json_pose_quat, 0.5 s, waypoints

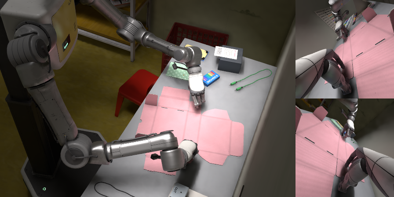R 667 -221 860, 23 15 -96, 26 94 20, 18, tips 15 26 124, 17 74 123, 7 47 81, -11 44 72. L 671 84 860, 22 -14 -97, -25 95 -19, 19, tips 15 -25 123, 18 -74 124, 7 -47 80, -11 -44 71. Base. Camera 620 -1074 2152, -10 66 -74, 98 19 3
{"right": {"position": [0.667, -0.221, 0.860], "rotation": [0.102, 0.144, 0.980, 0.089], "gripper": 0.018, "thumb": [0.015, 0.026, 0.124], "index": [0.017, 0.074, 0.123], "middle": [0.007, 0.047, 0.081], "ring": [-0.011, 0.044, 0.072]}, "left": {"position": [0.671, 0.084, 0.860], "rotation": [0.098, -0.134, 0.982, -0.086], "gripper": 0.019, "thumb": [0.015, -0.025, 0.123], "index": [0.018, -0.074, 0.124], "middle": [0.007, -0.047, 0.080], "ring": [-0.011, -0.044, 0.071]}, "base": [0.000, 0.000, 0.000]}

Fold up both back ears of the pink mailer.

{"right": {"position": [0.667, -0.219, 0.868], "rotation": [0.107, 0.149, 0.970, 0.159], "gripper": 0.004, "thumb": [0.017, 0.036, 0.120], "index": [0.018, 0.073, 0.124], "ring": [-0.011, 0.043, 0.072]}, "left": {"position": [0.671, 0.081, 0.870], "rotation": [0.107, -0.139, 0.972, -0.159], "gripper": 0.004, "thumb": [0.017, -0.037, 0.120], "index": [0.017, -0.074, 0.124]}}
